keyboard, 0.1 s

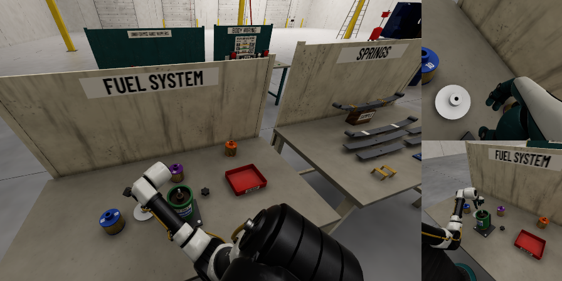R -255 622 451, 0 100 1, -63 -1 77, 35, tips 15 22 124, 24 72 125, 6 72 125, -10 40 66, -21 39 59. Base. Camera 806, 0 60 80, 100 0 0

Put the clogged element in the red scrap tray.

> d16 r20 s3 q1 x1 thumb 0 -5 1 index 0 3 0 middle 0 4 1
